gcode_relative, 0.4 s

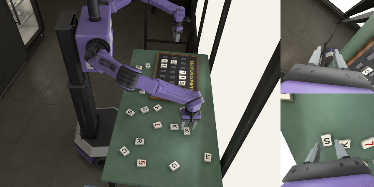R 529 -479 865, 0 1 -100, -100 3 0, 48. L 588 323 884, 0 0 -100, 20 -98 0, 41. Base. Camera 236 -1225 1896, 4 70 -72, 100 -5 1

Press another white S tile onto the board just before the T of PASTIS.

T1 G91 G1 X0.1 Y-1.6 Z-1.1
